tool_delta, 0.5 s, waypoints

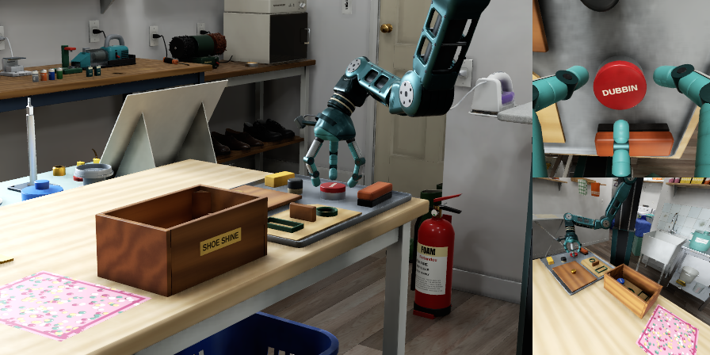R 157 464 1954, 0 100 0, 89 0 46, 71, tips 0 -44 152, 38 22 152, -38 22 152. Base. Camera 512, 0 23 97, 100 -1 0

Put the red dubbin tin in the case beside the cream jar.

R500500516500500500491t500505499i496497500m505498500 B500500500
